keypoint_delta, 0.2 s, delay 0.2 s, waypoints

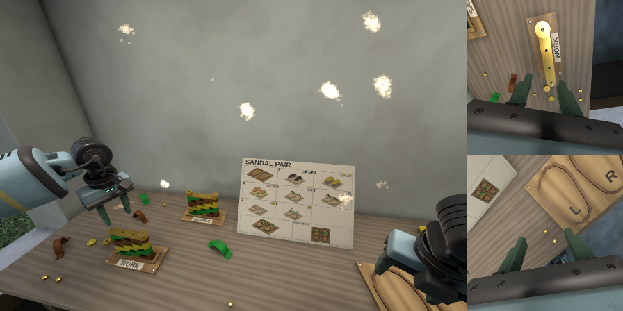R 348 369 176, 17 96 20, 76 1 -65, 66. L -353 367 351, -2 100 1, -55 0 -84, 44. Base. Camera 549, 0 43 90, 100 0 0

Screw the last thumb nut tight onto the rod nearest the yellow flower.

R500500500 L466505511537500488459500508 B500500500
